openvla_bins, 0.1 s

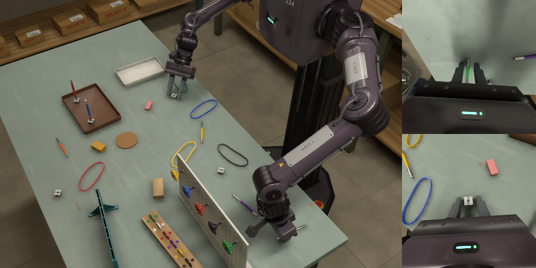R -106 -157 1759, -25 95 16, -91 -29 29, 34. L 242 298 1329, 24 58 78, -44 -65 62, 24. Base. Camera 1191, -1 -68 -73

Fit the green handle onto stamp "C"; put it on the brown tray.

128 128 128 128 128 128 1 128 128 128 128 128 128 0 128 128 128
